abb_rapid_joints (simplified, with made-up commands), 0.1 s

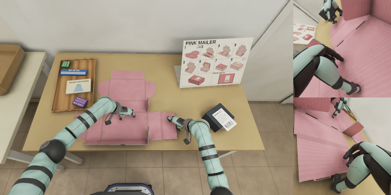R joints 19 35 -9 88 83 -70 -21, 503 -272 11, 10 10 -99, 70 70 14, 27, tips 12 12 91, 14 66 91, 5 36 63. L joints 59 15 -49 52 97 -65 -35, 546 -15 14, 1 -3 -100, -18 98 -3, 47, tips 16 4 103, 13 -74 106, 5 -36 62. Torso joints 282. Base. Camera 178 -86 897, 49 -4 -87, -1 -100 4
T_ROB_R: MoveAbsJ [18.7,35.3,-8.6,87.8,83.1,-69.8,-20.8], v10, fine, tool0;
T_ROB_R: g_MoveTo 26.7;
T_ROB_R: Set_thumb [11.5,11.7,91.2];
T_ROB_R: Set_index [13.5,65.5,90.9];
T_ROB_R: Set_middle [5.2,36.4,62.5];
T_ROB_L: MoveAbsJ [58.6,15.3,-48.6,51.7,97.3,-65.0,-34.6], v10, fine, tool0;
T_ROB_L: g_MoveTo 47.0;
T_ROB_L: Set_thumb [15.8,4.5,103.3];
T_ROB_L: Set_index [13.5,-73.7,106.4];
T_ROB_L: Set_middle [5.2,-36.5,62.4];
Set_torso [281.9];
Set_base [0.0,0.0,0.0];

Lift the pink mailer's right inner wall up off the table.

T_ROB_R: MoveAbsJ [19.2,35.8,-8.9,89.6,82.9,-70.7,-18.1], v80, fine, tool0;
T_ROB_R: g_MoveTo 22.9;
T_ROB_R: Set_thumb [16.5,15.7,89.2];
T_ROB_R: Set_index [13.2,64.6,91.3];
T_ROB_R: Set_middle [5.2,36.3,62.6];
T_ROB_L: MoveAbsJ [58.1,14.5,-48.4,49.9,97.6,-64.4,-36.6], v80, fine, tool0;
T_ROB_L: g_MoveTo 46.2;
T_ROB_L: Set_thumb [18.1,3.1,103.4];
T_ROB_L: Set_index [14.5,-75.7,106.4];
T_ROB_L: Set_middle [5.2,-36.6,62.1];
